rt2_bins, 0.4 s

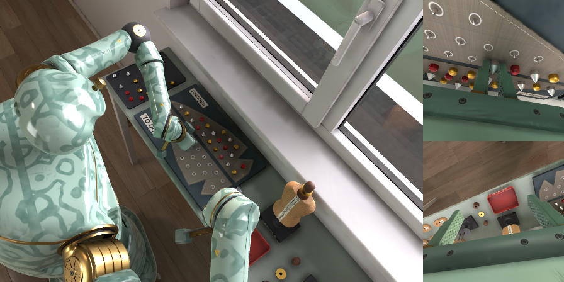R 343 -298 1094, 0 0 -100, 0 100 0, 110. L 464 111 814, 48 9 -87, -18 98 0, 14. Base. Camera 202 -416 1847, 27 42 -87, 90 -44 7

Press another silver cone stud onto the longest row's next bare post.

0 128 128 128 128 128 128 0 128 127 128 129 127 128 187 128 128 128
